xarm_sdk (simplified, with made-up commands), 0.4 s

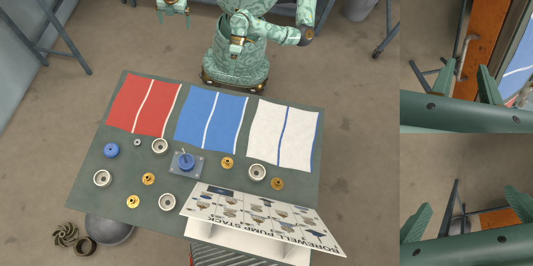R 452 -247 936, 0 0 -100, 0 100 0, 110. L 561 33 819, 63 1 -78, 78 0 63, 34. Base. Camera 1292 109 1821, -38 -13 -92, -25 97 -3
right.set_servo_cartesian([452.5, -247.0, 936.4, -179.9, -0.1, -180.0])
right.set_gripper_position(850)
left.set_servo_cartesian([561.0, 33.2, 818.5, 140.8, -0.2, 90.2])
left.set_gripper_position(261)
base.move(0.0, 0.0, 0.0)

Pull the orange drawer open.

right.set_servo_cartesian([452.6, -247.0, 936.3, -180.0, 0.0, -180.0])
left.set_servo_cartesian([581.8, 5.6, 778.8, 135.9, 0.0, 90.1])
left.set_gripper_position(262)
base.move(-0.2, 0.0, 0.0)
